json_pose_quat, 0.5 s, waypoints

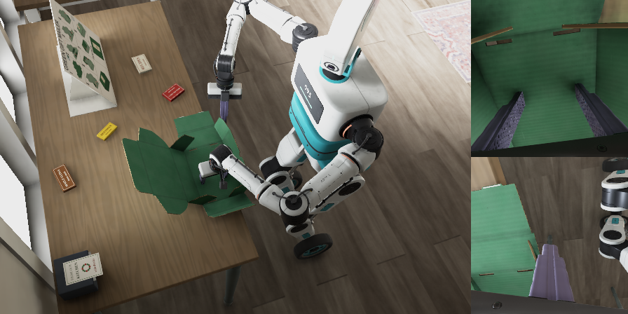R 363 -197 43, 9 30 -95, -95 30 0, 0. L 476 27 17, 1 -24 -97, 100 2 0, 79. Base. Camera 754 818 1514, -22 -48 -85, -94 33 6
{"right": {"position": [0.363, -0.197, 0.043], "rotation": [0.127, -0.585, 0.795, 0.095], "gripper": 0.000}, "left": {"position": [0.476, 0.027, 0.017], "rotation": [0.088, 0.695, 0.708, -0.085], "gripper": 0.079}, "base": [0.000, 0.000, 0.000]}

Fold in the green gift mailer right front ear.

{"right": {"position": [0.431, -0.139, 0.046], "rotation": [0.129, -0.584, 0.796, 0.094]}, "left": {"position": [0.476, 0.029, 0.008], "rotation": [0.088, 0.694, 0.710, -0.083]}}
